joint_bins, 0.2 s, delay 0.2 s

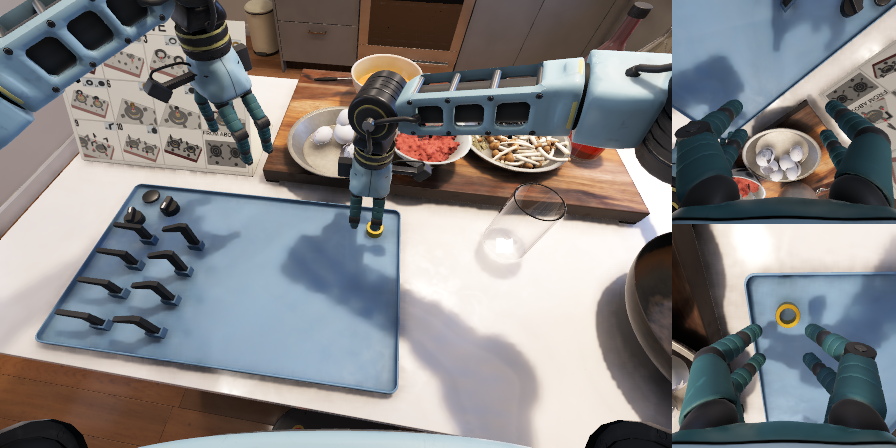R joints 104 21 -113 92 -77 72 74, 477 -55 63, 0 0 -100, -99 13 0, 44, tips 19 -30 131, 19 30 131, -19 30 131, -19 -30 131. L joints 93 35 -77 84 -89 103 92, 527 157 199, 1 -2 -100, 74 67 0, 86, tips 19 51 131, 19 -51 131, -19 -51 131, -19 51 131. Torso joints 749. Base. Head 0 55. Camera 127 1 523, 57 0 -82, 0 -100 0

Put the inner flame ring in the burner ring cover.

124 128 125 129 124 124 130 100 128 128 128 128 128 128 128 128 128 128 128 128 128 128 128 128 128 128 128 195 128 128 128 128 128 128 128 128 128 128 128 128 128 128 128 128 128 128
